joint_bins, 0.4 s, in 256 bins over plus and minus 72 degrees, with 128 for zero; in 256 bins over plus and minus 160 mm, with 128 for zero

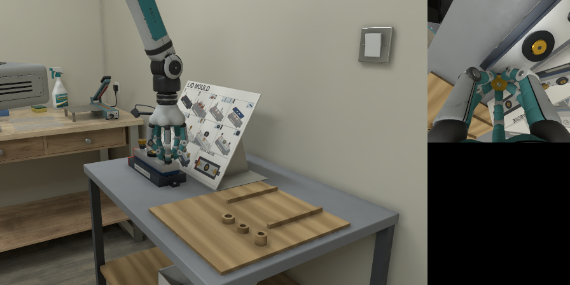R joints 16 45 110 0 25 20, 523 -134 87, -1 0 -100, 81 -58 -1, 26, tips 0 -21 147, 20 -7 146, 12 18 146, -12 17 146, -19 -6 147. Torso joints 841. Base. Camera -347 -787 413, 84 48 -26, 50 -87 1

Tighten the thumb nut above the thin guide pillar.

128 128 128 128 128 209 18 128 128 128 128 128 128 128 128 128 128 128 128 128 128 128 128 128 128 128
